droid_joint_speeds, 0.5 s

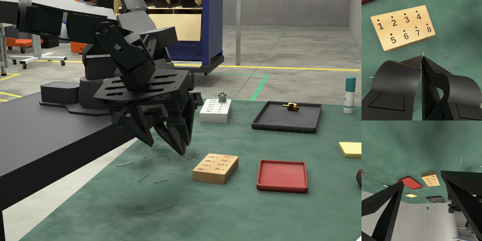R joints 42 37 63 16 52 -50, 493 -21 936, 21 48 -85, -98 12 -17, 66. L joints 43 20 108 -12 21 -157, 438 142 860, 43 -29 -86, -50 -87 5, 1. Camera 820 -691 1162, -40 88 -26, 91 41 -1

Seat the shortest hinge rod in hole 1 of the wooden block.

[0.00, 0.00, 0.00, 0.00, 0.00, 0.00, 0.00, -0.24, 0.03, -0.22, 0.89, 0.31, -0.02, 1.00]
